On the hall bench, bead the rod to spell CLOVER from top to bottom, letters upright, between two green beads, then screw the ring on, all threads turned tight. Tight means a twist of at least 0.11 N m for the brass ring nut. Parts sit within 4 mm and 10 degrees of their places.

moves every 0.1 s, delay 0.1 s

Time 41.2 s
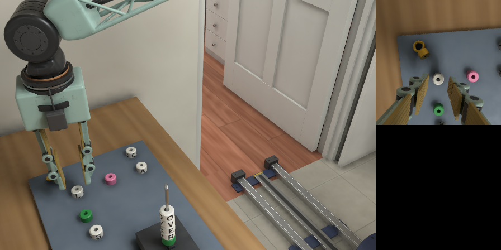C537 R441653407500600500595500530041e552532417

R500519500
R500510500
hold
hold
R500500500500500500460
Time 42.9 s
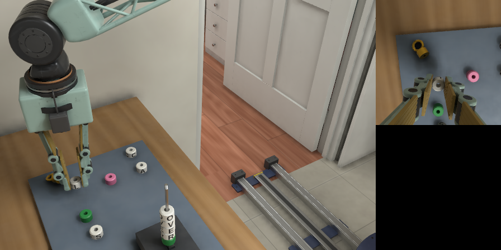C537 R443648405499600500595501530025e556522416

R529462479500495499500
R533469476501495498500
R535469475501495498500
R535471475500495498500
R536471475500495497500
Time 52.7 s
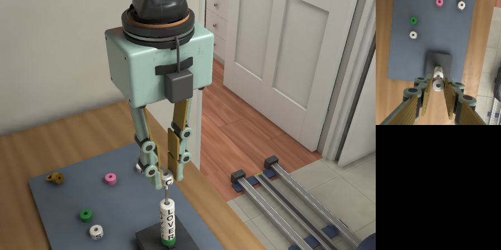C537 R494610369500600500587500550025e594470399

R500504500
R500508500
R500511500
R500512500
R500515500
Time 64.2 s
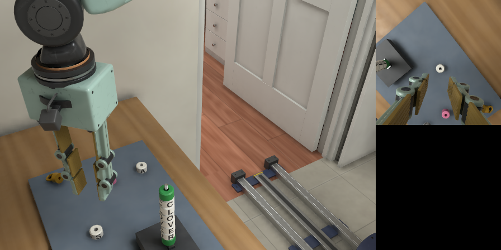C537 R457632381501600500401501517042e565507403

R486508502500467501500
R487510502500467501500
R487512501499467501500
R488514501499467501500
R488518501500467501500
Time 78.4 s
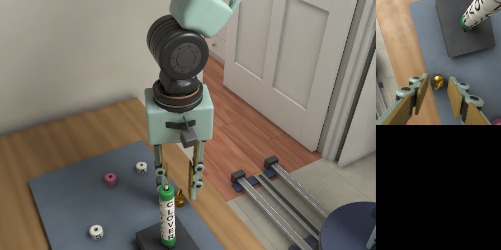C537 R500657400500600500401500487041e568480425

hold
hold
R500500500500500500460
hold
hold
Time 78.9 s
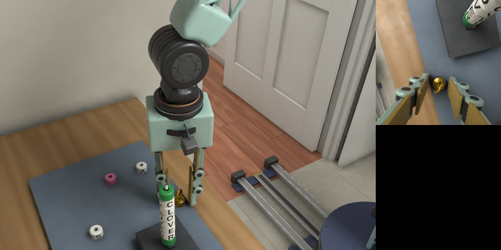C537 R499660400500600500401500487037e567482424

hold
hold
hold
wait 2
R500486499500494500500
R500470498500488500500
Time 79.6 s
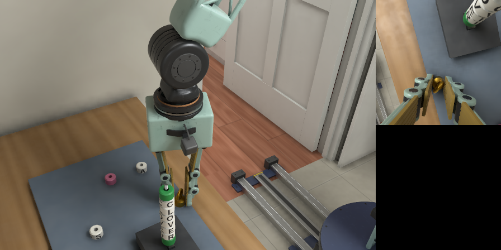C537 R500660400500600500401500486024e567482424

R500456495500481500500
R498454491500476500500
R498453485501471499500
R497453481501468499500
R496456478500466499500
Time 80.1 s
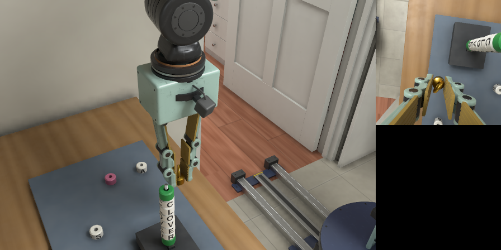C537 R499634394499600500420500440024e579468425

R495456476500466499500
R496457475500466500500
R496460474500467500500
R495468470499469500500
R494480466499472499500
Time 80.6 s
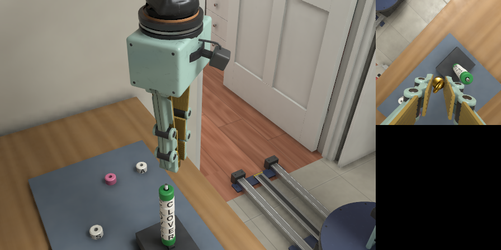C537 R497611380499600500470500405024e587463421

R494492467500478499500
R495501472500486500500
R497504484499493501500
hold
hold
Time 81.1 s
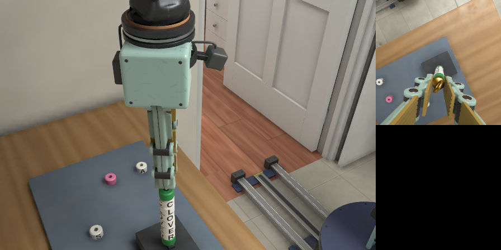C537 R495610369500600501494501400024e586466415

hold
hold
R500500499
hold
R499501499
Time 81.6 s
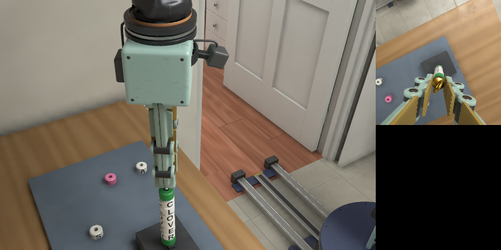C537 R495610369500600500493500400024e586466415

R499500499
hold
hold
hold
R500501500500504500500
R500502501500512500500
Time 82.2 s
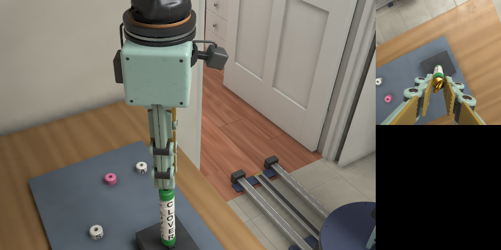C537 R494610368500600500493500400024e586466415

R500503501500516500500
R500503501500515500500
R500504500500511500500
R500505500
R500506500
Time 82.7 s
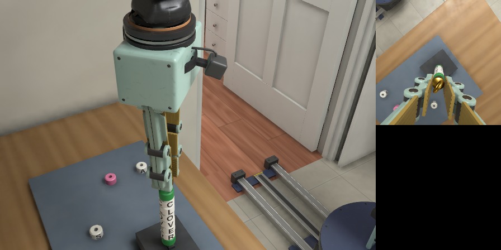C537 R494612369500600500469500405024e585467415

R500506500
R500505500
hold
hold
hold
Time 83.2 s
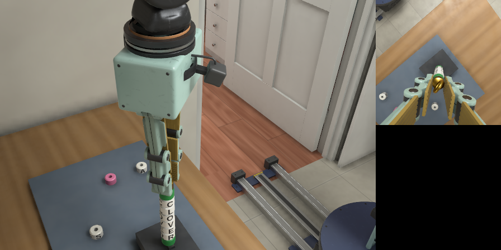C537 R494614369500600500469500405024e585468414

R500501500500518500500
R500501500500535500500
R500501500500541500500
R500501500500541500500
R500501500500541500500
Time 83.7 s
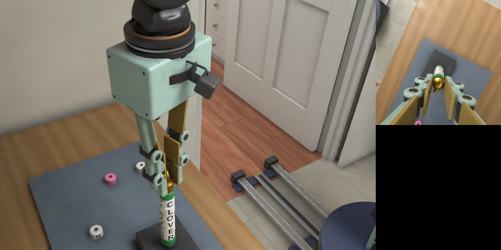C537 R494614369500600500423500436024e584468414

R500501500500541500500
R499501500500541500500
R499501500500541500500
R500501500500542501500
R500501500500542501500
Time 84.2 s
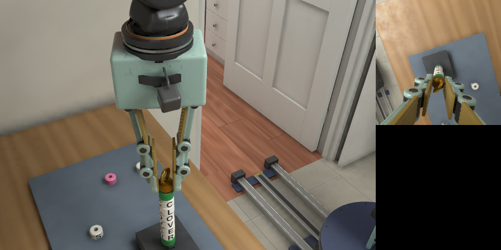C537 R494614369501600500400501501024e584468414

R500501500500541501500
R499501500500541500500
R500501500500541500500
R500501500500541500500
R500501500500541501500
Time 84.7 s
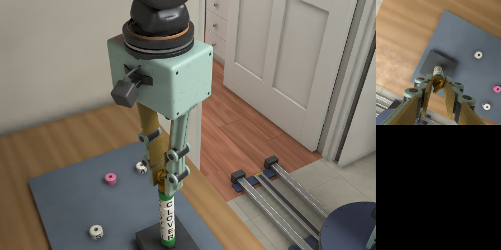C537 R494614369500600500436500577024e584468414

R500501500500541500500
R500501500500541500500
R500501500500541500500
R500501500500541500500
R500501500500541500500
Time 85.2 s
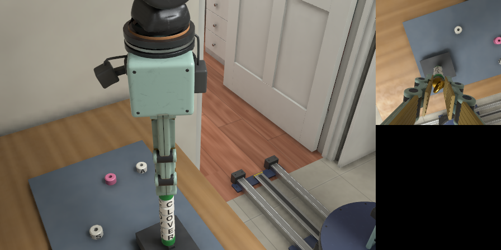C537 R494614369500600500501500600024e584468414

R500501500500541500500
R500501500500542500500
R500501500500541500500
R499501500500541500500
R500501500500541500500
